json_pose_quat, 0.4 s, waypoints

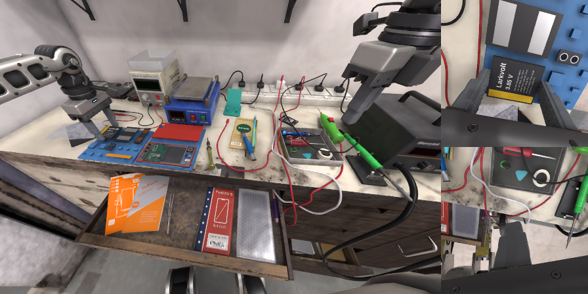R 330 -300 271, 0 0 -100, 17 -98 0, 0. L 564 314 122, 0 0 -100, -96 26 0, 63. Base. Head -8 45. Camera 121 -11 433, 70 -10 -71, -14 -99 0
{"right": {"position": [0.330, -0.300, 0.271], "rotation": [0.002, 0.996, 0.087, 0.001], "gripper": 0.000}, "left": {"position": [0.564, 0.314, 0.122], "rotation": [0.002, 0.607, -0.795, 0.000], "gripper": 0.063}, "base": [0.000, 0.000, 0.000], "head": [-0.139, 0.785]}

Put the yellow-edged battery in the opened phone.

{"left": {"position": [0.492, 0.181, 0.132], "rotation": [0.003, 0.604, -0.797, 0.003], "gripper": 0.061}}
